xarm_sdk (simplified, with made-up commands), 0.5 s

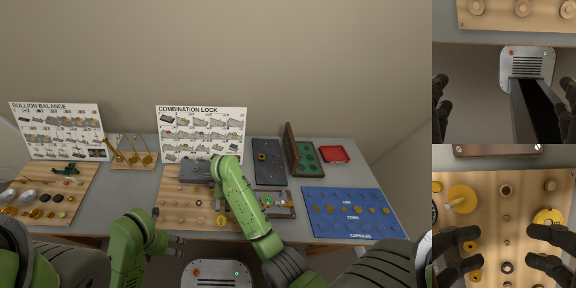R 381 -17 69, 1 1 -100, -100 1 -1, 47, tips 18 -31 130, 18 31 131, -18 31 131, -18 -31 130. L 188 187 121, 0 0 -100, 0 -100 0, 126, tips 18 74 147, 18 -74 147, -18 -74 147, -18 74 147. Base. Camera 105 2 797, 61 1 -79, 2 -100 0
right.set_servo_cartesian([380.9, -16.9, 68.9, -179.6, 0.7, -90.3])
right.set_gripper_position(316)
right.move_thumb(18.2, -31.4, 130.5)
right.move_index(18.4, 31.4, 130.8)
right.move_middle(-18.4, 31.4, 130.6)
right.move_ring(-18.4, -30.9, 130.2)
left.set_servo_cartesian([188.1, 187.1, 120.5, 179.9, 0.1, 0.0])
left.set_gripper_position(850)
left.move_thumb(18.4, 74.0, 146.6)
left.move_index(18.4, -74.1, 146.5)
left.move_middle(-18.4, -74.1, 146.5)
left.move_ring(-18.4, 74.1, 146.5)
base.move(0.0, 0.0, 0.0)

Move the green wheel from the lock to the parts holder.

right.set_servo_cartesian([383.7, -139.7, 90.7, -179.9, 0.1, -90.3])
right.set_gripper_position(320)
right.move_thumb(18.2, -31.9, 130.5)
right.move_index(18.4, 31.0, 130.7)
right.move_middle(-18.4, 31.6, 130.6)
right.move_ring(-18.4, -30.5, 130.1)
left.set_servo_cartesian([188.2, 187.4, 120.5, 180.0, 0.1, 0.0])
base.move(-0.2, -0.1, 0.0)
